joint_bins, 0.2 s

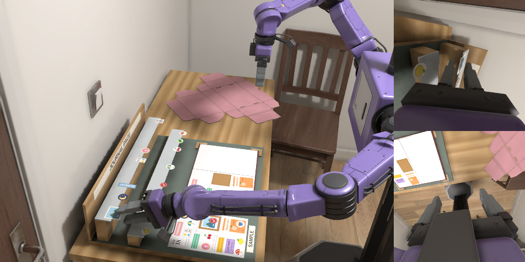R joints 143 24 58 95 106 100 -156, 459 -80 285, 0 0 -100, 0 -100 0, 94. L joints 77 56 91 59 66 12 108, 774 478 105, 93 0 -38, 38 0 93, 26. Torso joints 725. Base. Camera 455 1256 919, 14 -82 -55, -98 -18 2

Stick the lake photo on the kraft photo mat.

128 128 128 128 128 128 128 255 132 121 122 117 153 126 107 71 128 128 128 128
